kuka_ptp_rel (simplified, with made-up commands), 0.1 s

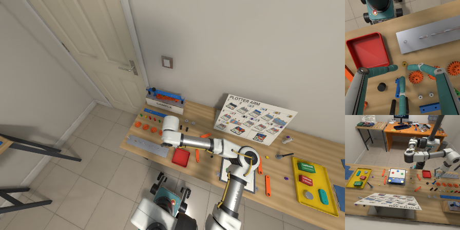R joints 111 7 -80 115 101 -96 57, 447 148 872, 0 -1 -100, 59 80 -1, 29, tips 0 -20 200, 18 11 199, -18 10 200. Torso joints 180. Base. Camera 241 29 1678, 44 23 -87, 47 -88 0

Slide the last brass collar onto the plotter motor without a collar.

PTP_REL {A1 -0.31, A2 0.08, A3 -0.16, A4 0.11, A5 -0.34, A6 0.18, A7 -0.68}
